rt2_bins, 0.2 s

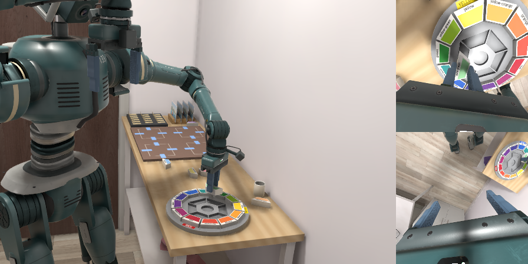R 336 -105 503, 0 0 -100, 0 100 0, 110. L 339 364 74, -1 -1 -100, 4 -100 1, 26. Base. Camera 940 -722 683, -50 81 -32, 83 55 7

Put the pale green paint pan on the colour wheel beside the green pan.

0 128 128 128 128 128 128 0 136 128 124 129 128 137 207 128 128 128
